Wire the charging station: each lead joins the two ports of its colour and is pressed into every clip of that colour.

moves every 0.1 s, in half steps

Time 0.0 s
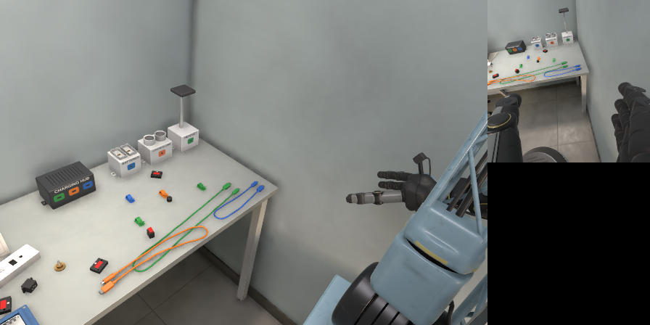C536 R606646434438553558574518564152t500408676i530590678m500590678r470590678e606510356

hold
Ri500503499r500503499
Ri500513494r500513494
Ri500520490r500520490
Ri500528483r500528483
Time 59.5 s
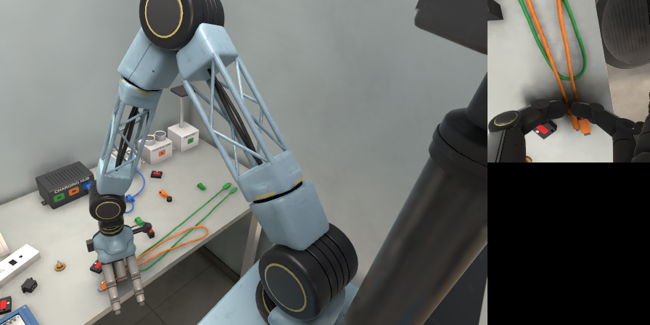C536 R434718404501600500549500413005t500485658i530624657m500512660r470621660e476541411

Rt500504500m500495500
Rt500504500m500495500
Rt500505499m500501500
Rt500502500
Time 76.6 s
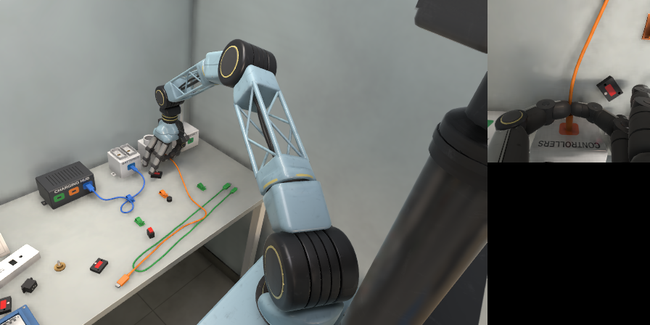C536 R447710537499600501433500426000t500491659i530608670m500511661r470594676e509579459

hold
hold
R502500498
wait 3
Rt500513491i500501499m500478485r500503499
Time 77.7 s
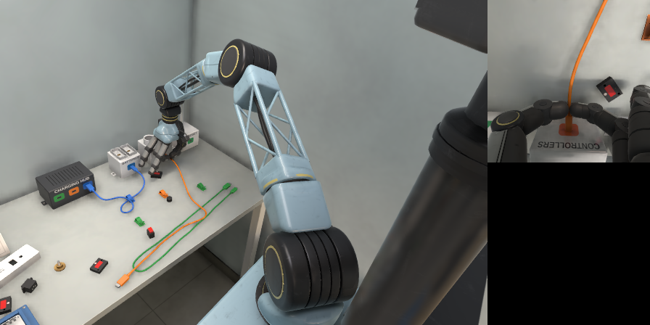C536 R447710536499600501433500426004t500486658i530613667m500513659r470615665e510579459

Rt500493500i500512490m500507501r500510492
Rt500497500m500502501
hold
R500496500m500499500r500501499
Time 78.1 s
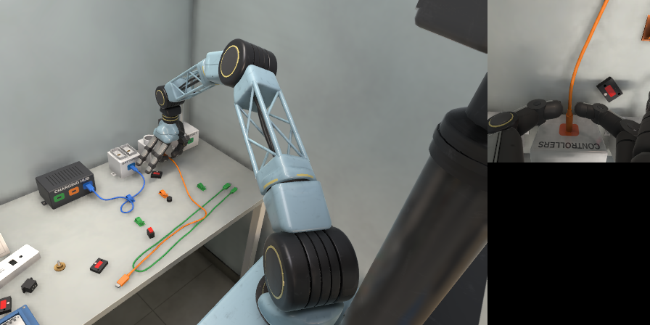C536 R447710536499600501433500426016t500479658i530624657m500519660r470625657e510579459

R502494500t500501500
R504488497
R507480493
R516472485
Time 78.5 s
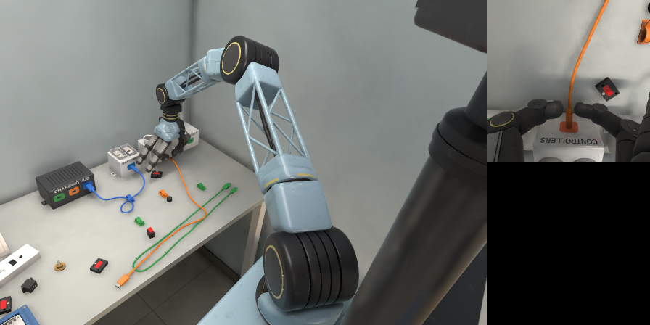C536 R448707535499600502433500426015t500480658i530625657m500518660r470625657e510577458

R528468475
R537466467
R540464463
R535470468
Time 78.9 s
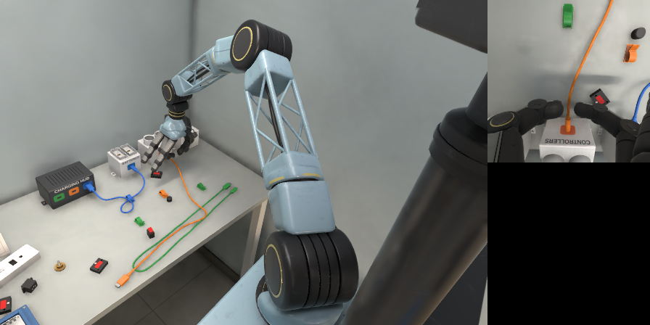C536 R456700529499600502433501426015t500480658i530625657m500518660r470625657e516566454

R527478477
R516488487
hold
hold
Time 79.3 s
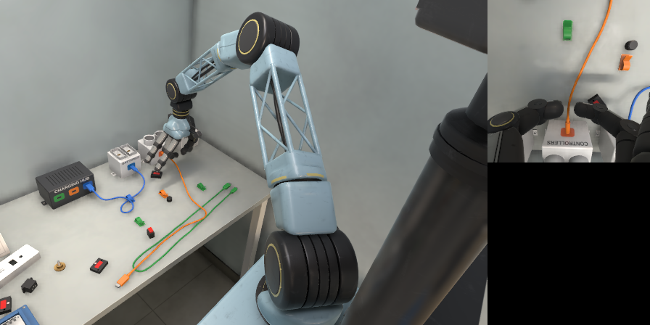C536 R459697526499600502433500426015t500480658i530625657m500518660r470625657e519561452

hold
R498500490502496502500t500498500m500501500
R498498478507490503500
R495498460513484506500
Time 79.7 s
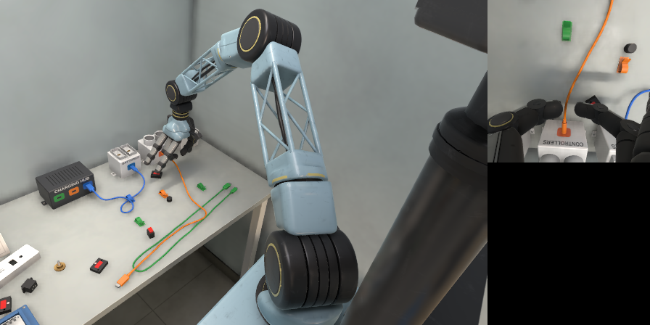C536 R458697524497600504436502423017t500479658i530625657m500519660r470625657e519559451

R494498442517478507500m500501500
R492498430522472509500
R493496424522468509500
R493496422521468507500
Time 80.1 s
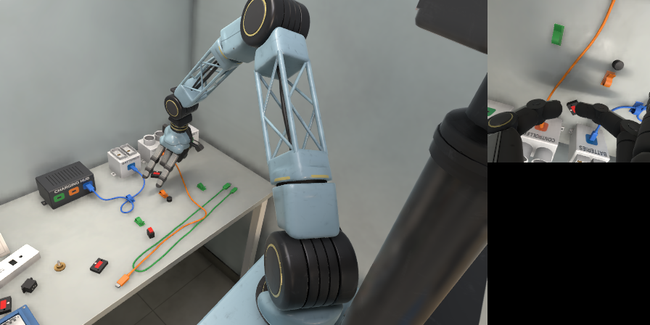C536 R457697510489598518453511413018t500478658i530625657m500520660r470625657e520547442

R491496420519468505500
R488498417519468503500
R490498418519468503500
R492498428514470502500
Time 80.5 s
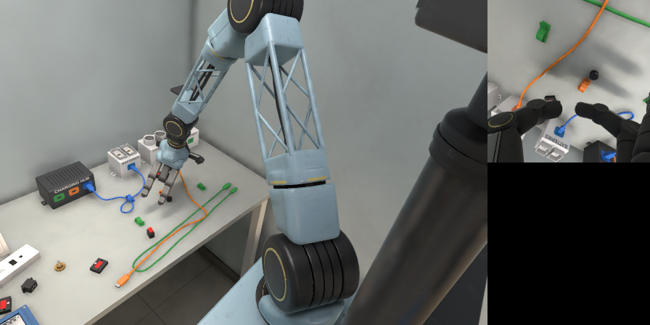C536 R454697493482594529473523406018t500478658i530625657m500520660r470625657e512536429

R494498438510476500500
R495500446508478499500
R493500446508478499500
R493498446510478496500
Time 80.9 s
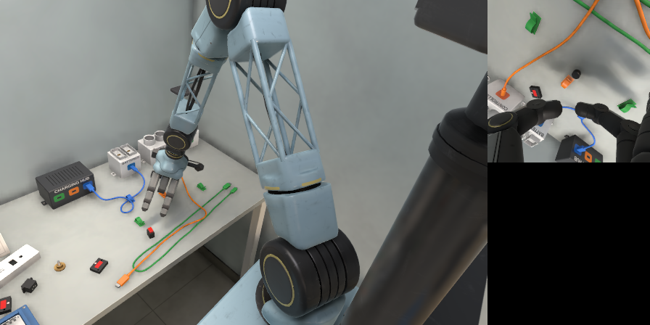C536 R453696482477592531489529405018t500478658i530625657m500520660r470625657e503531418

R495498446508480497500
R492498439508476497500e449486438
R492496428509472494500e457486438
R490498418509468492500
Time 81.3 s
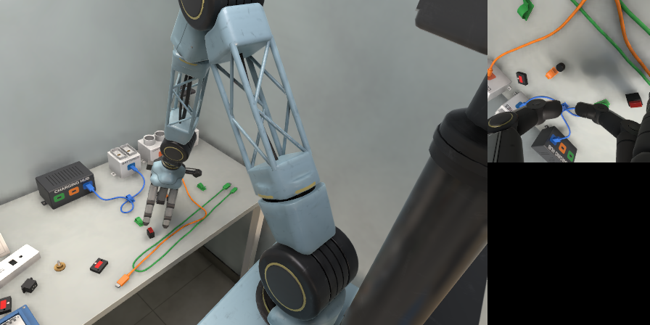C536 R451696469474591532508535407018t500478658i530625657m500520660r470625657e491528405

R489500413507466491500
R489502409504464489500
R489504409502464488500
R489508411500464488500
